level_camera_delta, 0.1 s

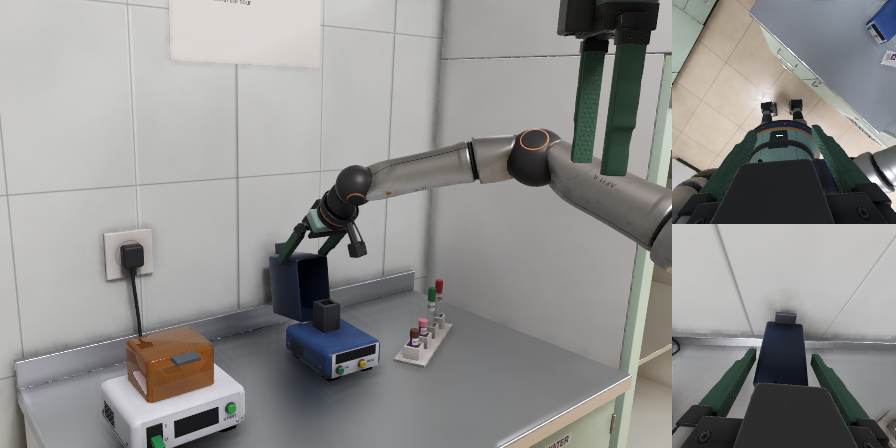R -54 315 1100, -40 70 59, 83 0 56, 80. L 225 48 505, 0 100 0, 13 0 99, 80. Camera 494, 1 22 97, 100 -3 0

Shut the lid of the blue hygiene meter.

R496514506500500501500 L500500500
